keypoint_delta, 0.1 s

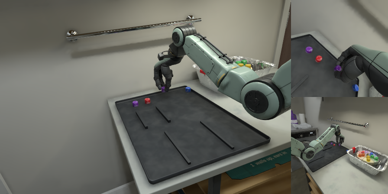R 53 322 799, -1 100 0, -47 -1 88, 19, tips 20 38 148, 30 76 149, 8 75 149, -13 49 72. Camera 386, -4 41 91, 99 10 0

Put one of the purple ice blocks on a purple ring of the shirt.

R540476519494500512508500486t501504499i500498499m500497499r500501498
